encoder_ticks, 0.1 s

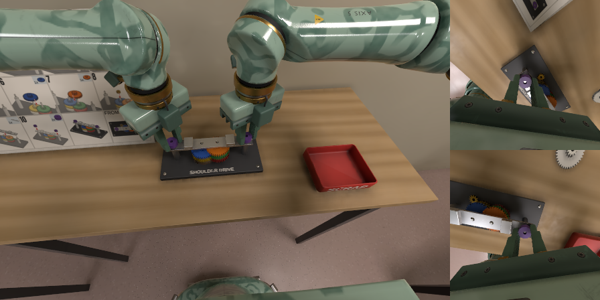R joints 112 28 -92 111 -118 108 23, 459 -78 82, -1 0 -100, 44 -90 0, 23. L joints 118 30 -99 113 130 -101 -23, 458 92 83, 0 0 -100, 68 -73 0, 23. Torso joints 202. Base. Camera 200 -6 404, 57 -5 -82, -9 -100 0
3322,2362,996,3315,707,3273,2312,23,3386,2387,926,3339,3531,901,1781,23,202,0,0,2048

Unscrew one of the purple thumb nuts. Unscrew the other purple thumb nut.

3352,2363,962,3316,747,3229,1990,15,3440,2377,865,3339,3531,970,2073,13,202,0,0,2048
